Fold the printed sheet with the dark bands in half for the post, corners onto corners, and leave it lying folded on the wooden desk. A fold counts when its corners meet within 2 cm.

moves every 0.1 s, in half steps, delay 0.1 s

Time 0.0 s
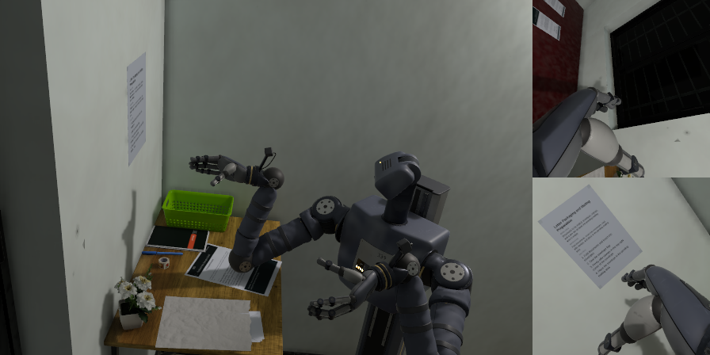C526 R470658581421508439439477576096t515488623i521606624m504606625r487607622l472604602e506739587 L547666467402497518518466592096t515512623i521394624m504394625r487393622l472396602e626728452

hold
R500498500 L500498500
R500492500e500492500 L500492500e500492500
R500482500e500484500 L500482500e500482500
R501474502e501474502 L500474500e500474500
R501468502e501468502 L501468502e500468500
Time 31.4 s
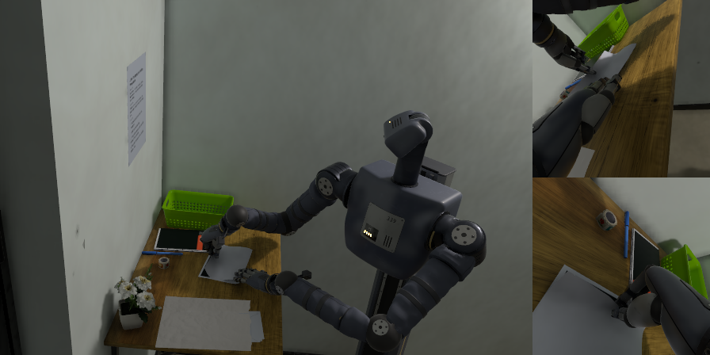C526 R481751606517597518407510534000t515538626i517551626m506543569r490541561l479540555e546734643 L522764568487597519555523420030t555396574i527356597m504347602r482356597l461379588e600717487

L500522500
L502510499
Lm501503504l500501501
hold
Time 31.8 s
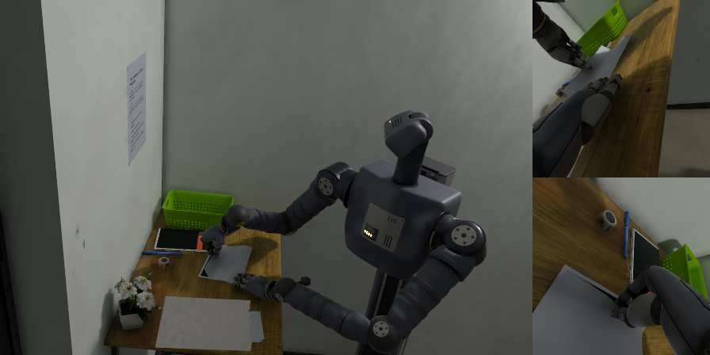C526 R481751606517597518407510534000t515538626i517551626m506543569r490541561l479540555e546734643 L522768567486597519555524420031t555396574i527356597m504344599r483355596l460379588e601718488

Lm501504505r500501502l500498497
Lm501505506
Li499501501l499496495
Lm501506507
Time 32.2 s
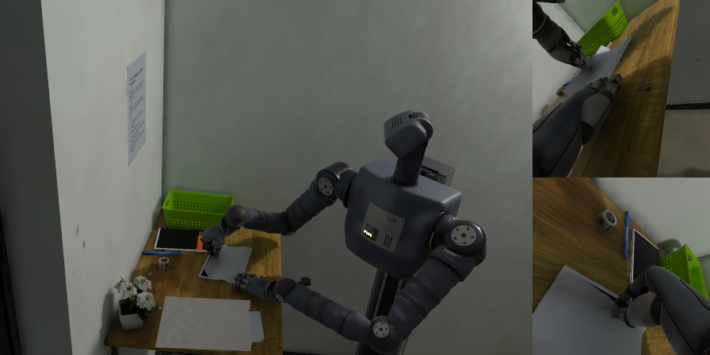C526 R481751606517597518407510534000t515538626i517551626m506543569r490541561l479540555e546734643 L522768567486597520555524420031t555396574i527356596m504344599r483354597l461380589e601719488

hold
Rt501508498i501496499 Lm500506508
R496500501t500498500i499506501m500500502r500500502l500500502 Lm500507508r499502502
R493500500t500487499i498517500m500500505r500499504
R490500503t500483499i498520500m500500505r500499505 Lm501506507
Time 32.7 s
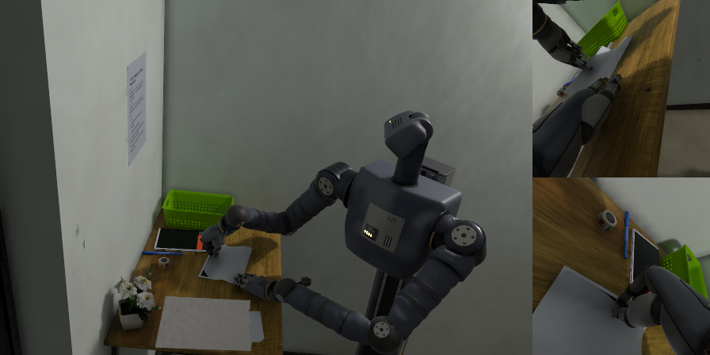C526 R480751606517597518407510534000t515538626i516553626m506543570r490541562l479540556e546734643 L522768567486597520555525420030t555396574i526357597m504345600r482355598l461380588e601719488

R484500505t500485499i499517499r500499503l500500502 Li501500500m501507508r500501501
R476498505i500509499 Lm501508508
R474492505
R474486505l501500501 Lm501508508
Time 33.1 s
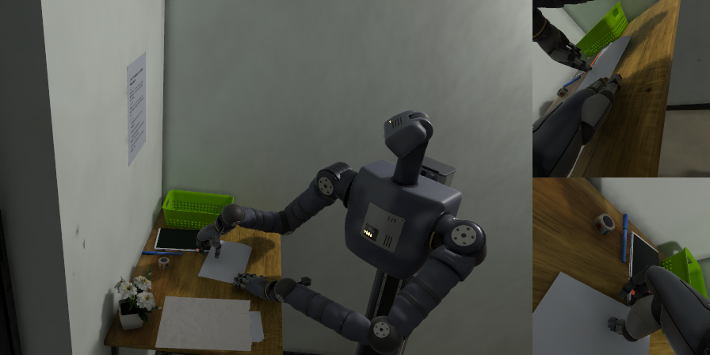C526 R477751607517597518407510534021t515522625i515572626m506543574r490540566l478540559e544733643 L522768567485597520555525420030t555396574i527357597m504345601r482356598l460379588e601719488

R478474504 L502500499m501508509r500501500
R487458502e466480505 L502486499r500500499
R494434502498496507500e468468524 L501478494m501508508r500499499
R499414506496492521500e484470529 L499478488
